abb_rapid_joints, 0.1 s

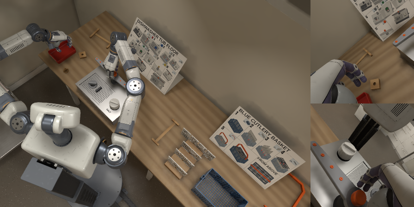R joints 93 -3 -92 39 123 -115 -126, 554 6 169, 0 0 -100, -100 9 0, 38, tips 15 20 124, 24 74 126, 6 73 125, -10 41 66, -22 39 59. L joints 122 67 -118 99 101 -53 2, 577 329 218, 0 0 -100, -88 47 0, 46, tips 15 -16 124, 24 -78 125, 6 -77 125, -10 -40 66, -21 -39 59. Torso joints 699. Base. Camera -139 -394 1478, 41 7 -91, 34 -94 8
T_ROB_R: MoveAbsJ [93.1,-3.2,-92.0,38.7,122.6,-115.4,-126.2], vmax, fine, tool0;
T_ROB_R: g_MoveTo 38.3;
T_ROB_R: Set_thumb [14.8,20.2,124.2];
T_ROB_R: Set_index [24.0,73.6,125.6];
T_ROB_R: Set_middle [6.0,73.4,125.0];
T_ROB_R: Set_ring [-10.0,40.6,66.0];
T_ROB_R: Set_little [-21.6,39.5,59.2];
T_ROB_L: MoveAbsJ [121.7,66.8,-118.0,98.9,101.4,-52.8,1.5], vmax, fine, tool0;
T_ROB_L: g_MoveTo 46.4;
T_ROB_L: Set_thumb [15.5,-16.0,124.2];
T_ROB_L: Set_index [23.7,-77.6,125.1];
T_ROB_L: Set_middle [6.0,-77.2,124.9];
T_ROB_L: Set_ring [-9.6,-40.4,65.6];
T_ROB_L: Set_little [-21.5,-39.2,59.5];
Set_torso [699.3];
Set_base [0.0,0.0,0.0];

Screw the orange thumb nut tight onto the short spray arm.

T_ROB_R: MoveAbsJ [93.1,-3.1,-92.0,38.9,122.5,-115.3,-126.0], vmax, fine, tool0;
T_ROB_R: g_MoveTo 29.0;
T_ROB_R: Set_thumb [14.8,25.2,124.2];
T_ROB_R: Set_index [24.0,67.6,125.6];
T_ROB_R: Set_middle [6.0,69.4,125.0];
T_ROB_R: Set_little [-20.9,39.6,58.7];
T_ROB_L: g_MoveTo 46.1;
T_ROB_L: Set_thumb [15.4,-16.1,124.2];
T_ROB_L: Set_index [23.7,-77.4,125.1];
T_ROB_L: Set_middle [5.8,-77.8,125.2];
T_ROB_L: Set_ring [-9.6,-40.4,65.7];
T_ROB_L: Set_little [-21.3,-39.3,59.5];
Set_base [0.0,0.1,0.0];
